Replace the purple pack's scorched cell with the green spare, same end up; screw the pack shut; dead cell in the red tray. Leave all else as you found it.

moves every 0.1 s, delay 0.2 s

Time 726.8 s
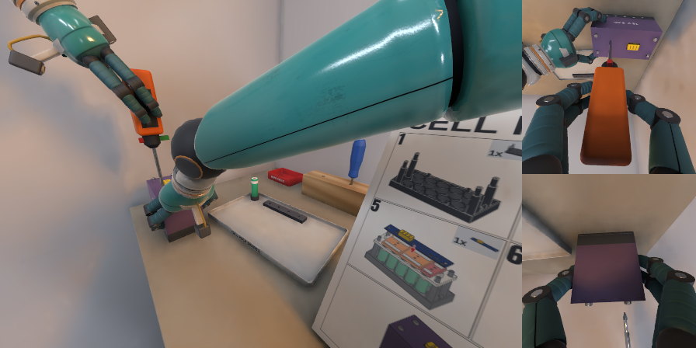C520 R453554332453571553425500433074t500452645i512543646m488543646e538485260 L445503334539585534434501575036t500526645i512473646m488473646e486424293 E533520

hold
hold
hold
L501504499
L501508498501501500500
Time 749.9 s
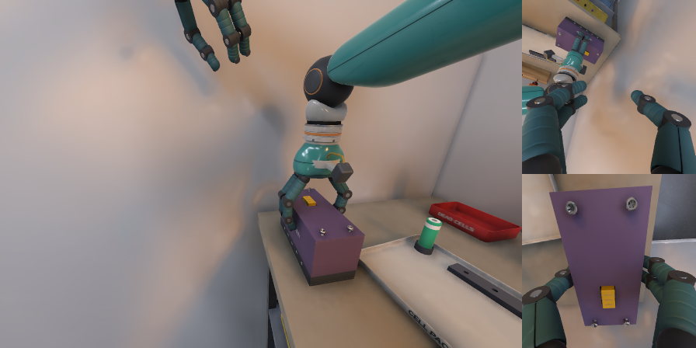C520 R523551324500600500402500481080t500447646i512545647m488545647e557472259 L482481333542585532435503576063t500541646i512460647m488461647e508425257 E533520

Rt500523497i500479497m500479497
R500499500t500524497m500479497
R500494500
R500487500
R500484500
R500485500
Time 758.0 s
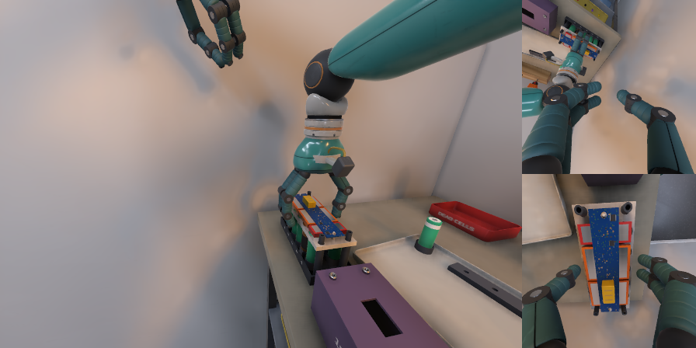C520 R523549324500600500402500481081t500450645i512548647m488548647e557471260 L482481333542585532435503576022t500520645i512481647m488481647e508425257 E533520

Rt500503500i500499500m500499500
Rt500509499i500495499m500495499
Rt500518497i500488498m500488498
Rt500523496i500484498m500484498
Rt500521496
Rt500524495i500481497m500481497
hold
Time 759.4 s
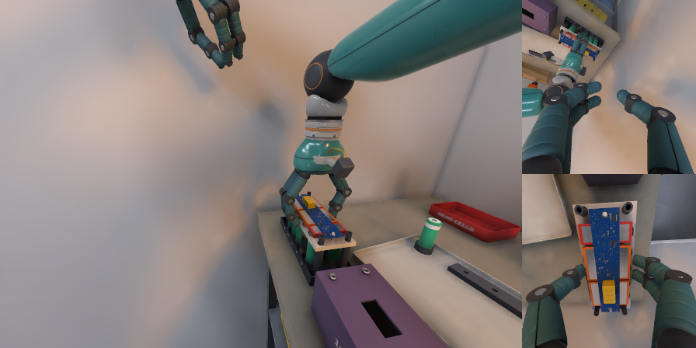C520 R523549324500600500402500481062t500459645i512539646m488539646e557471259 L482481333541585532435503576022t500520645i512481647m488481647e511433260 E533520

L500500499e505533517
Le503532517
Le501526515
hold
L500500500
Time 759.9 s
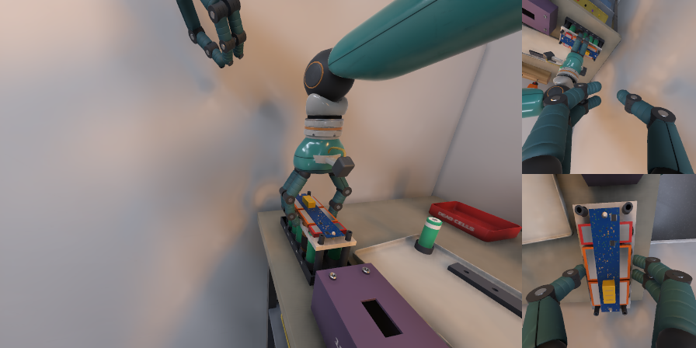C520 R523549324500600500402500481062t500459645i512539646m488539646e557471260 L482480332541585532435503576022t500520645i512481647m488481647e515453270 E533520

hold
hold
L498500500499500500500
R500496500 L488499499497497504500e498491500
R500491500 L476497497495492508500e496479497
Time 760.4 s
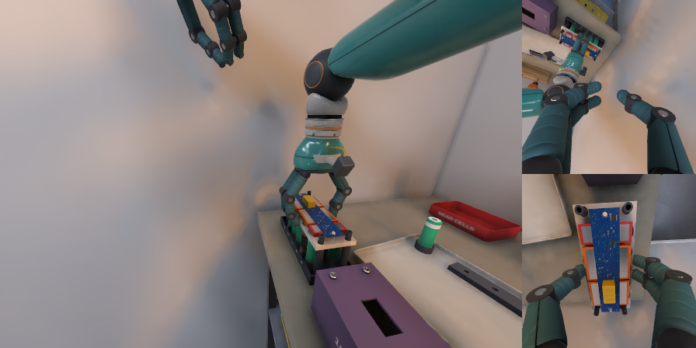C520 R523549324500600500402500481062t500460645i512539646m488539646e557471260 L482480332541585532435503576022t500520645i512481647m488481647e516454270 E533520

R500486500 L462494492493487512500e494470494
R499485499 L452492488491483516500e492466492
R500482500 L448487483490481519500e493474494
R501483499 L447484477489478520500e495488501
R505484497 L450480472489476519500e497498506
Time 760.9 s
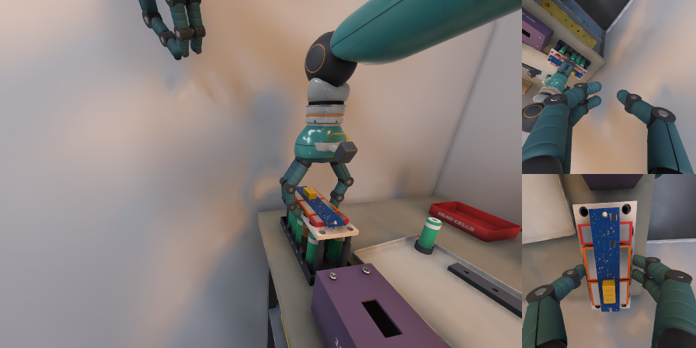C520 R523543324500600500402500481062t500460645i512539646m488539646e558468259 L464478328517595527420497561022t500520645i512481647m488481647e513442268 E533520

R509485495 L454477467489475519500e498502507
R516489490 L459473462489474519500e499503505
R522496485 L466472458489473519500e500506506
R527500483 L474470455490472519500e501508505
R528503482 L482469453490471518500e502510505
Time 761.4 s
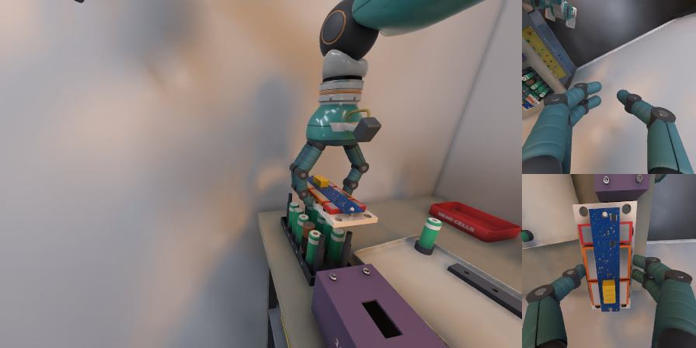C520 R529536319500600500402500481062t500460645i512539646m488539646e567461256 L437464307473596501406473519022t500520645i512481647m488481647e511440270 E533520

R528502482 L491467451491470517500
R528503481e527494484 L499468450492470517500e502517509
R528505481e526495484 L508470451492470517500e503520509
R528505482e525496483 L517472453493469516500e503518506
R528505482 L526474455494468516500e504518503
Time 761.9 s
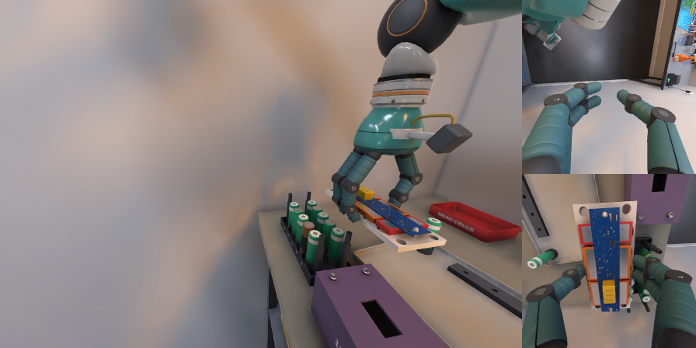C520 R543538311500600500402500481062t500460645i512539646m488539646e580459250 L432448283454583470417447481022t500520645i512481647m488481647e512445273 E533520

R527504483 L533477458495468516500e503520505
R524504484 L540482462496468515500e498529518
R521503486 L546487467497468514500e491536533
R517502489 L547493474499470513500e480539546
R513503491 L547498480499473512500e472537550
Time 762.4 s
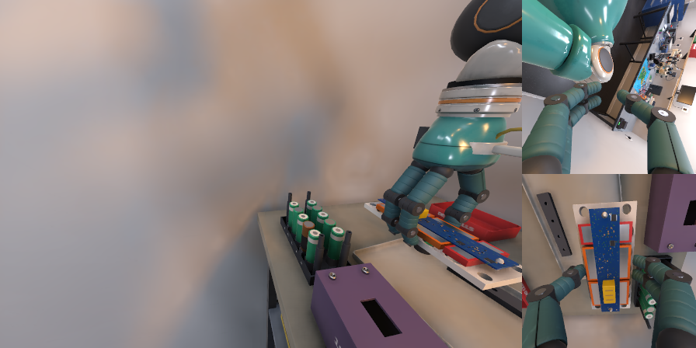C520 R557540302500600500402500481062t500460645i512539646m488539646e592458241 L449435259459566437457425449022t500520645i512481647m488481647e513455277 E533520

R511501493 L550502484500473511500e467531546
R510502493 L556508488501471512500e468527539
R508500495 L560513492502470513500e464522537
L560519498503471513500e458517537
R501499500 L558524504504471512500e452509536
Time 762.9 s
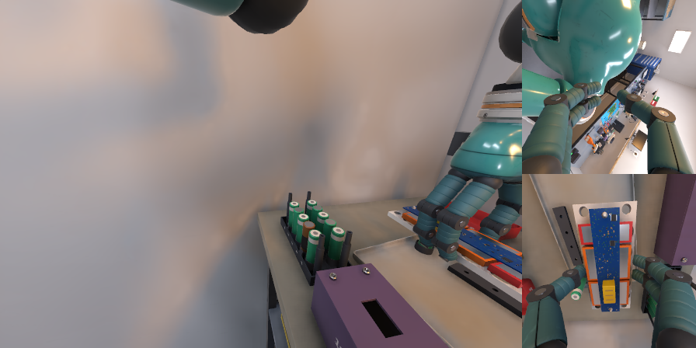C520 R565541297500600500402500481062t500460645i512539646m488539646e599458235 L481435249485559421511422439022t500520645i512481647m488481647e495474303 E533520

L555529508505472512500e449502534
L552533513506473512500e449494529
L549537517507474511500e453488524
L545540521507475511500e465492515
L541544524507476511500
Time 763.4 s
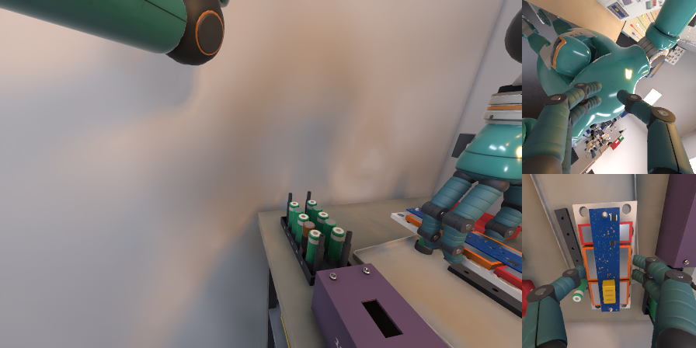C520 R565541297500600500402500481062t500460645i512539646m488539646e599458234 L511451254509567426557435449022t500520645i512481647m488481647e470473319 E533520

L536545526509477511500
L531547529510478511500
L526548531510479510500
L521549532510480510500
L516550534511481510500
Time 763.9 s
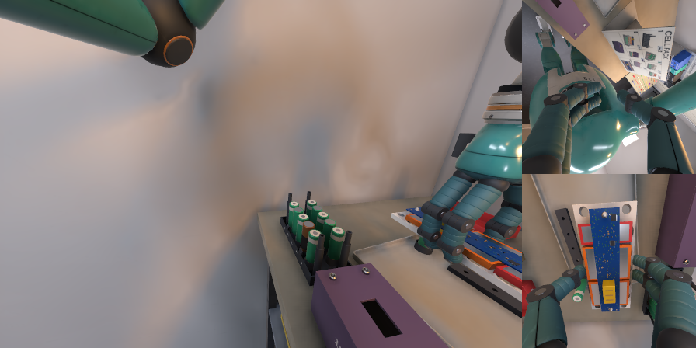C520 R565541297500600500402500481062t500460645i512539646m488539646e599458234 L530476270521580444585457470022t500520645i512481647m488481647e463476321 E533520

L512549535512482510500
L507550536512483510500
L502549537512484510500
L497549537513484511500
L493549537514485511500
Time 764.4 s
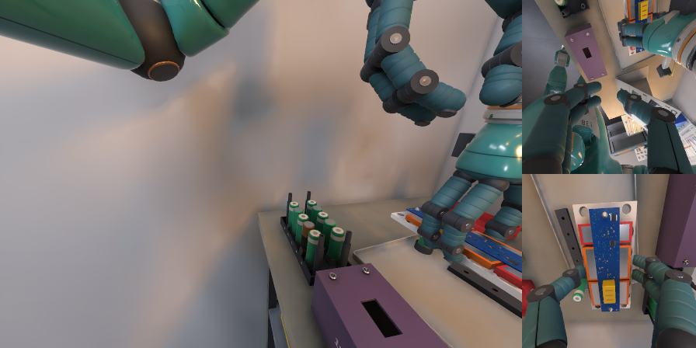C520 R565541297500600500402500481062t500460645i512539646m488539646e599458234 L535504290518593469598479494022t500520645i512481647m488481647e459480322 E533520

L490547537514486510500
L487543535513488509500
L486536530511490508500
L488527523509493507500
L492516515506495504500
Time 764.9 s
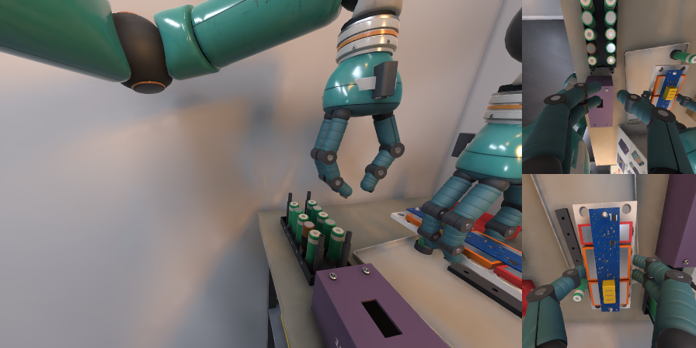C520 R565541297500600500402500481062t500460645i512539646m488539646e599458234 L529526308505600492599496514022t500520645i512481647m488481647e455483323 E533520

L497507506503498502500
hold
hold
hold
hold
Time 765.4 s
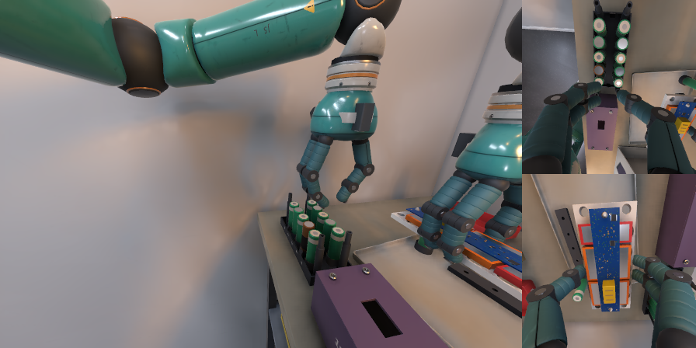C520 R565541297500600500402500481062t500460645i512539646m488539646e599458234 L526532314500600500598500520022t500520645i512481647m488481647e454484323 E533520

L495508504
L490516508
L487522509
L489523508500501499500
L493522505
L497519502
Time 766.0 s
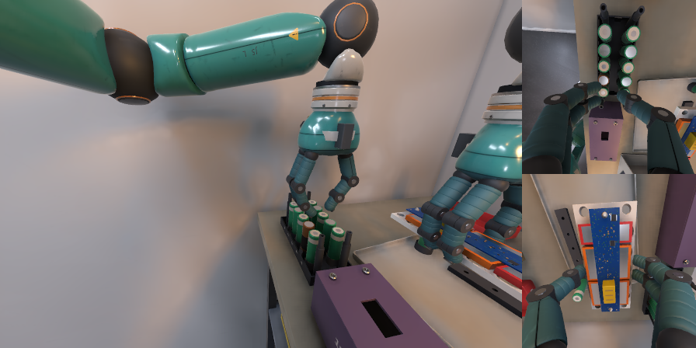C520 R565541297500600500402500481062t500460645i512539646m488539646e599458234 L522541317500600500598500519022t500520645i512481647m488481647e448488323 E533520

L499517501
L500515500
L500509500
hold
hold
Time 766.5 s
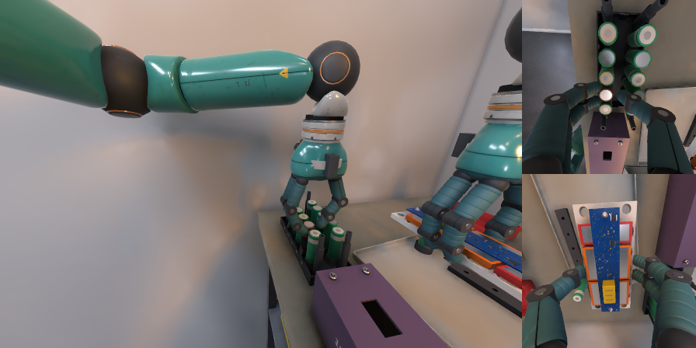C520 R565541297500600500402500481062t500460645i512539646m488539646e599458234 L521549318500600500598500519021t500520645i512481647m488481647e447492322 E533520

hold
Lt500496501i500505500m500505500
hold
Lt500496500i500505500m500505500
Lt500499500i500501500m500501500
Lt500488495i500508497m500508497
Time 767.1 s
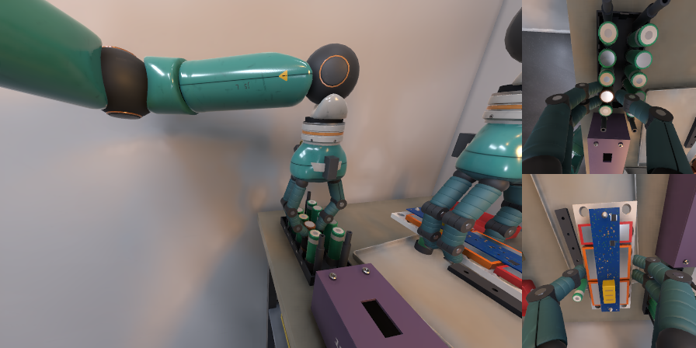C520 R565541297500600500402500481062t500460645i512539646m488539646e599458234 L521549318501600500598499519016t500517646i512484647m488484647e447492322 E533520

Lt500478489i500517493m500516493
Lt500472484i500522489m500522489
Lt500475486
L500494500t500474486i500522490m500523490
L500484500i500522490m500523490
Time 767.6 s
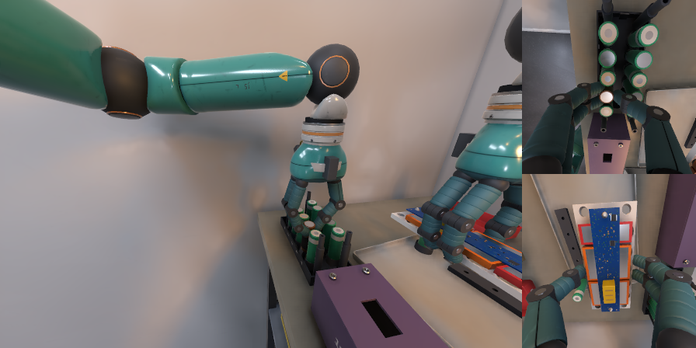C520 R565541297500600500402500481062t500460645i512539646m488539646e599458234 L521549318500600500598500519010t500513644i512486646m488486646e447492322 E533520

R497498502 L500472500t500474485
R492494504 L500464500m500523489
R485490508 L499459500
R479488511 L498457499
R473485514 L490457493500500501500e495469504
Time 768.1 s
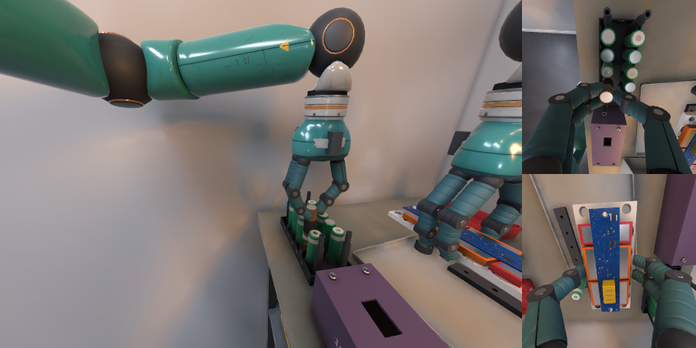C520 R563540298500600500402500481062t500460645i512539646m488539646e597457236 L521537318501600500598499519009t500513644i512487646m488486646e447485324 E533520

R468483516 L477459484e482462504
R463482518 L467461477e473463502
R461486519 L462466473e470472500
R460492521 L462469473
R460500521 L464471474e471475496
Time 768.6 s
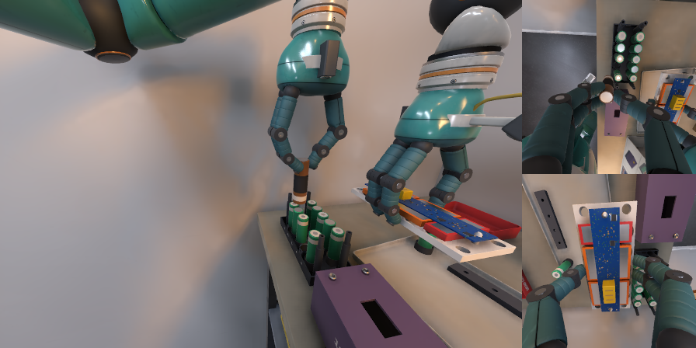C520 R546532306500600500402500481062t500460645i512539646m488539646e584455246 L510514310500600501598500519009t500513644i512487646m488486646e437468325 E533520

R460507521 L469476478e474472494
R462511519 L476481483e480479495
R465515517 L485489489
R471513516 L494495496
R477510513e470509509
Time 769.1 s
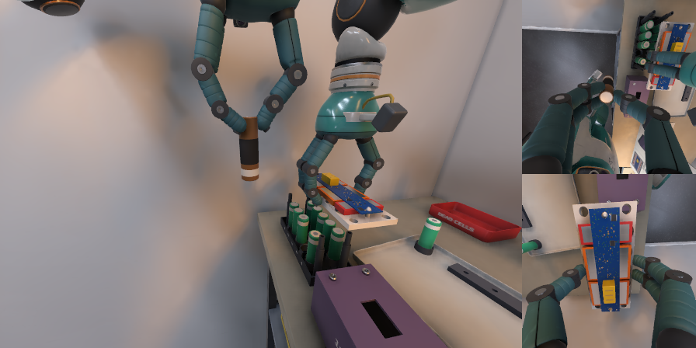C520 R525534317500600499402500481062t500460645i512539646m488539646e564461257 L494501298500600500598500519009t500513644i512487646m488486646e426457322 E533520

R482509509
R489505506
R496503502
hold
hold
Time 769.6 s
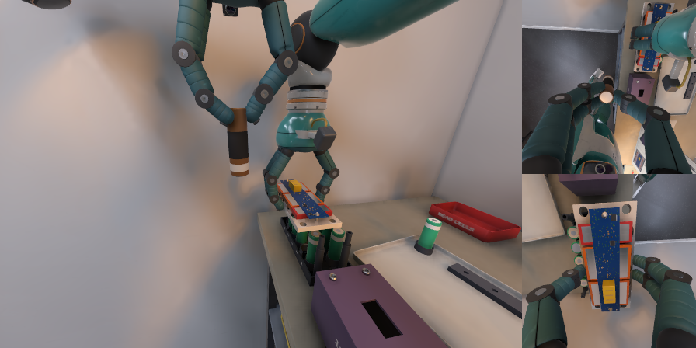C520 R515539322500600499402500481062t500460645i512539646m488539646e554465260 L493501297500600500598500519009t500513644i512487646m488486646e425457322 E533520

hold
R506501501
R512502502
R515504503501500499500
R514505503
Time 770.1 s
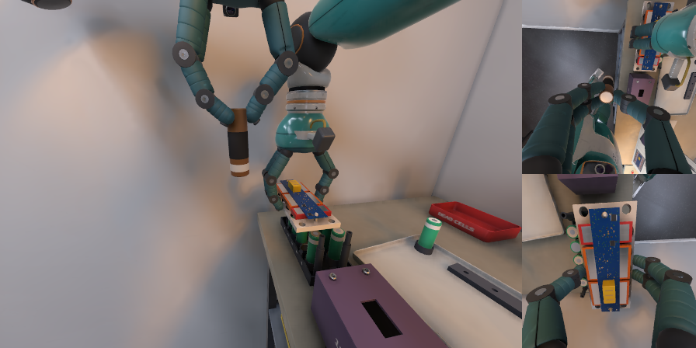C520 R516540322500600500402500481062t500460645i512539646m488539646e555465260 L493501297500600500598500519009t500513644i512487646m488486646e425457322 E533520

R509507502
R504508501
R500505500
hold
Lt500475486i500523489m500524488
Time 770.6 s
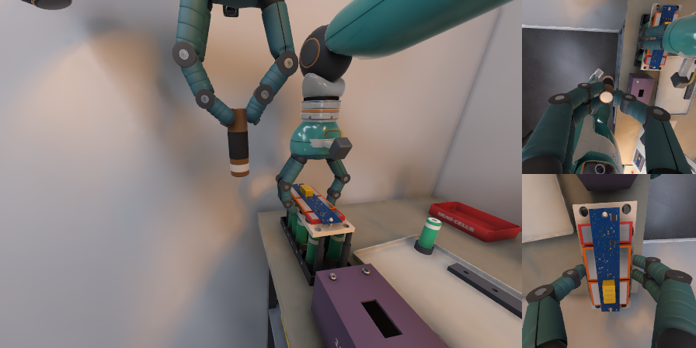C520 R521543323501600501402501481062t500460645i512539646m488539646e557467259 L493501297500600500598500519009t500513644i512487646m488486646e425457322 E533520

hold
R500500500t500518497i500486498m500486498
Rt500506500i500495500m500495500
Rt500499500i500501500m500501500
Rt500498500i500502500m500502500
Rt500497500i500503500m500503500
Rt500496500i500504500m500504500
Rt500494500i500507500m500507500
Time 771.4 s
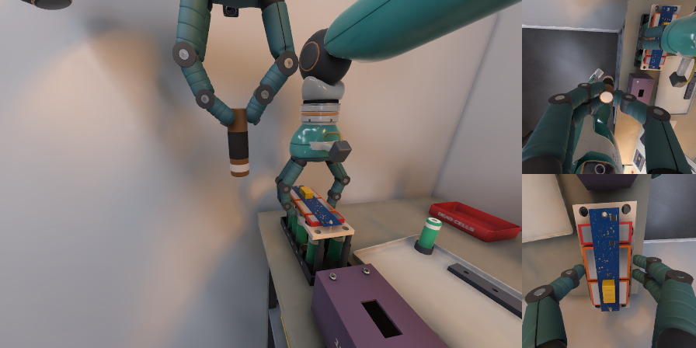C520 R521543323501600501402501481067t500457646i512541647m488541647e557467259 L493501297500600500598500519009t500513644i512487646m488486646e425457322 E533520

hold
Rt500497500
hold
R500499500
R500490500
R501478499
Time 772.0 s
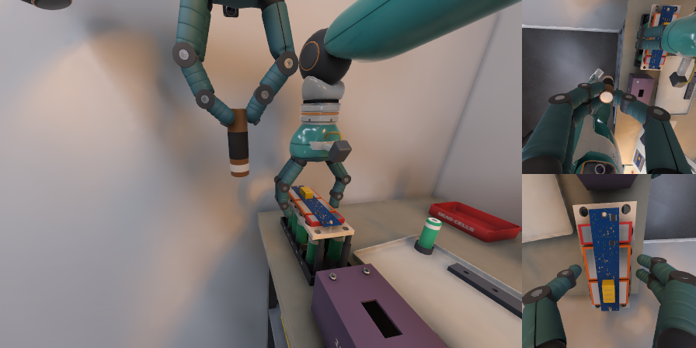C520 R521543323501600501402501481079t500451646i512548647m488548647e557467259 L493501297500600500598500519009t500513644i512487646m488486646e425457322 E533520

R505466497e509476496
R510458493e515470493
R519455487e525469487
R528455481e533470482
R533458478e535471478
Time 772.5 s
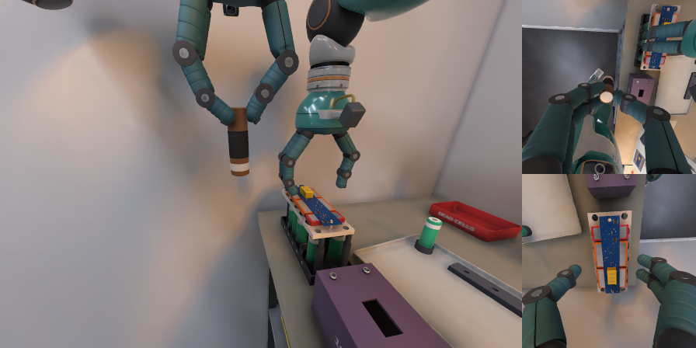C520 R523530322501600501402501481080t500451646i512548647m488548647e561458258 L493501297500600500598500519009t500513644i512487646m488486646e425457322 E533520

R534460477e534474476 L501499501
R534459478e531476474 L505493506
R535460477e528478473 L509486513
R535460477e526479472 L515478522e509486498
R535461477e523481472 L519472528e512479497
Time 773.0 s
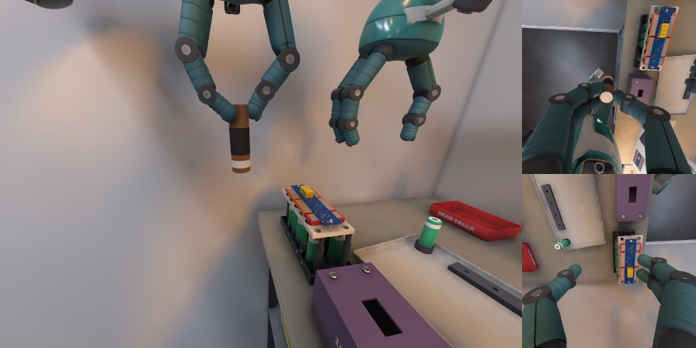C520 R540506311501600501402501481080t500451646i512548647m488548647e579443246 L494499298500600500598500519009t500513644i512487646m488486646e426456322 E533520

R532464479e519484473 L521469531e514474495
R529466481500500500500e516486475 L520470530e515474494
R522474485e511490481 L516476524e513478494
R517482489e508494487 L511483518e511487496
R509489495e503496493 L506490510
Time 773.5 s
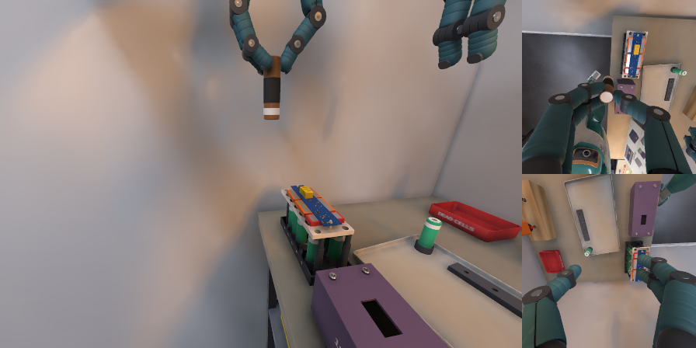C520 R560485299501600502402501481080t500451646i512548647m488548647e592432229 L505484314500600499598500519009t500513644i512487646m488486646e434444320 E533520

hold
hold
hold
hold
B500500495
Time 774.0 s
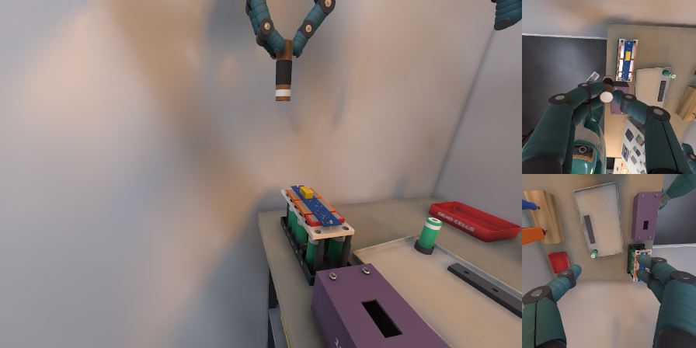C520 R563481297501600501402501481080t500451646i512548647m488548647e593431228 L507481318500600500598500518009t500513644i512487646m488486646e436442320 E533520

Lt500475487 B501500487
B501500477
B502499468
B503499460
R501500499 B503499451
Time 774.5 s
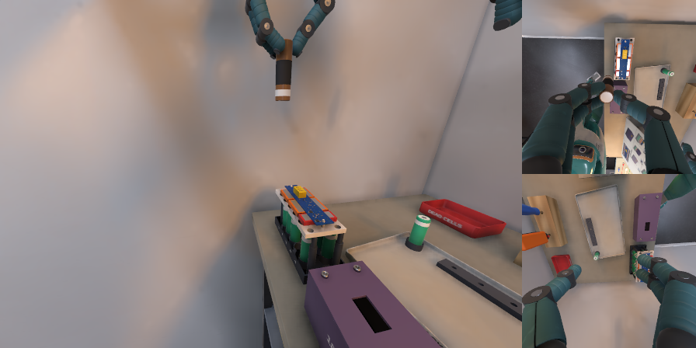C520 R563481297501600501402501481080t500451646i512548647m488548647e593431228 L507481318500600500598500519009t500513644i512487646m488486646e436442319 E533520

B503499444
B503499438
B504499432
B504499427
B505499423
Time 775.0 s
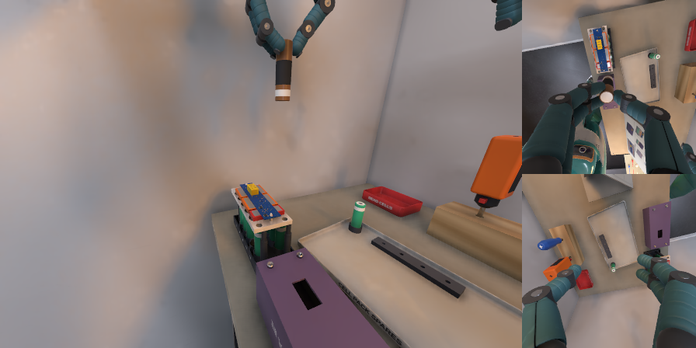C520 R563481297501600501402501481080t500451646i512548647m488548647e594431225 L507481318500600500598500519009t500513644i512487646m488486646e439442321 E533520

Lt500476488i500522489 B505499421
B505499420
B505498419
B504498419
B504499421
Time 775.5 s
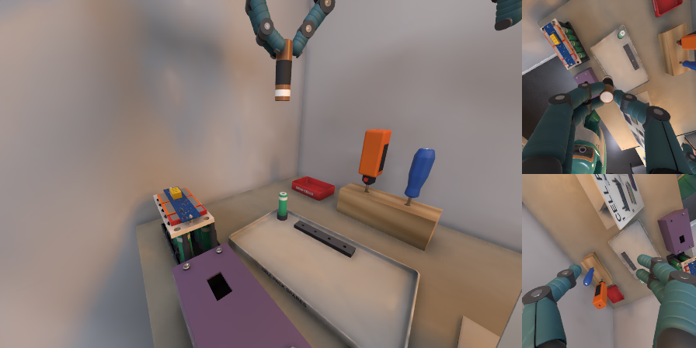C520 R563481297501600501402501481080t500451646i512548647m488548647e593431228 L507481318500600500598500519009t500513645i512487646m488487646e436442319 E533520

B504499424
B505499429
B504499433
B504499439
B503499446
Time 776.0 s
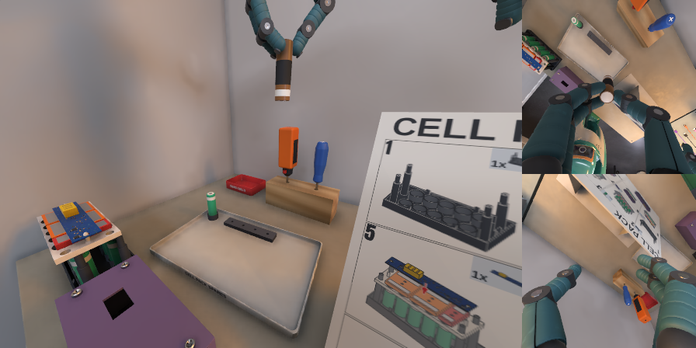C520 R563481297501600501402501481080t500451646i512548647m488548647e593431228 L507481318500600500598500519009t500513645i512487646m488487646e436442320 E533520

B503499454
B502499461
B502500470
B501500479
B501500489
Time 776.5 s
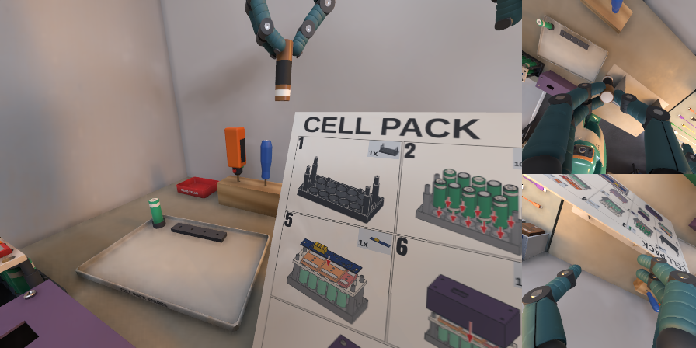C520 R563481297501600501402501481080t500451646i512548647m488548647e593431227 L507481318500600500598500519009t500513645i512487646m488487646e437442320 E533520

Lt500477488i500521490m500523488
hold
hold
hold
hold
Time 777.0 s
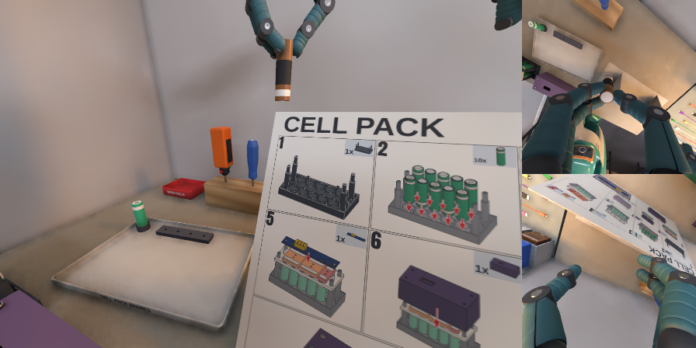C520 R563481297501600501402501481080t500451646i512548647m488548647e593431228 L507481318500600500598500519009t500513645i512487646m488487646e436442319 E533520

L492497507500498500500
L483494515500494500500e482494496
L473491524500490500500e474490493
L465489530500487500500e471493493
L460489535500483500500e468498493
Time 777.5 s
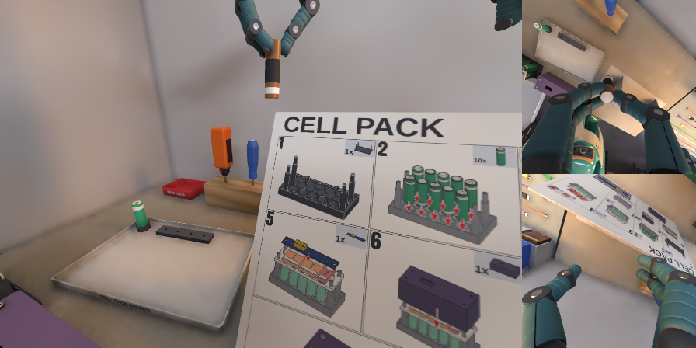C520 R563481297501600501402501481080t500451646i512548647m488548647e593432228 L502479322500600500597500524009t500513645i512487646m488487646e432442319 E533520

L458490538500479500500
L457492538501476500500
L456498538501475501500
L456507538500473500500
L458515537500472500500
